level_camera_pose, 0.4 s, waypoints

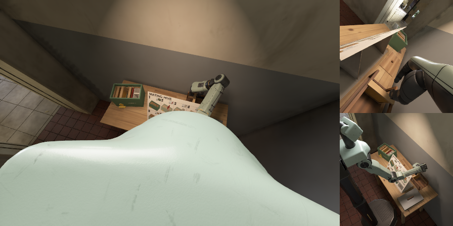R 204 780 509, 6 98 18, -96 1 28, 13, tips 19 34 149, 20 79 150, 8 52 90, -13 49 79. Base. Camera 966, 0 91 40, 100 0 0
R551695377506598518404501528013t500500500i500500500m500500500r500500500 B500500500

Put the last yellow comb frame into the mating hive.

R553701377507598518404502528012r500500499
